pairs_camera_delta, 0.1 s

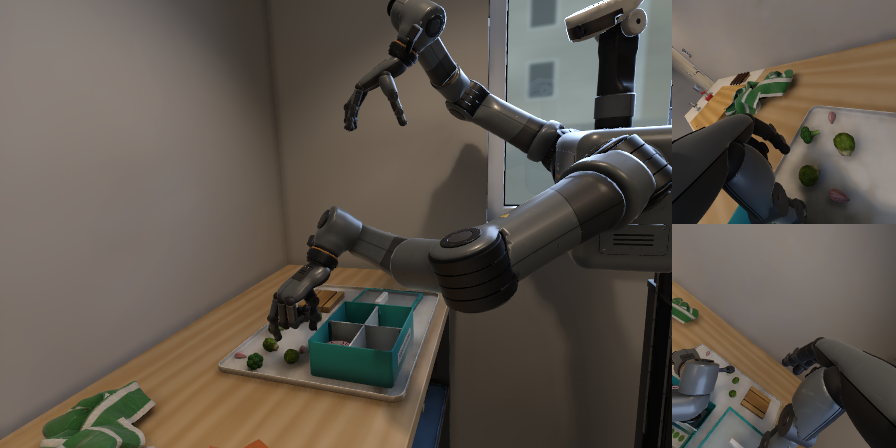R 85 -222 877, 6 98 19, -94 -1 35, 96, tips 17 -13 122, 29 106 123, 6 107 125, -18 107 121. L -79 211 806, 6 98 18, 79 -16 59, 39, tips 16 -9 123, 27 -84 125, 6 -44 75, -13 -40 66. Base. Camera 427, -6 -98 -19

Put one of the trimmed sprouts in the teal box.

R: position x=+0 y=-1 z=+0 | L: position x=+0 y=+12 z=+2 rotation rx=+0.1 ry=-0.1 rz=+0.3 grip=-1 thumb thumb_x=+0 thumb_y=+0 thumb_z=+0 index index_x=+0 index_y=+0 index_z=+0 middle middle_x=+0 middle_y=+0 middle_z=+0 ring ring_x=+0 ring_y=+0 ring_z=-1 | base forward=+0 left=+0 turn_left=+0.0
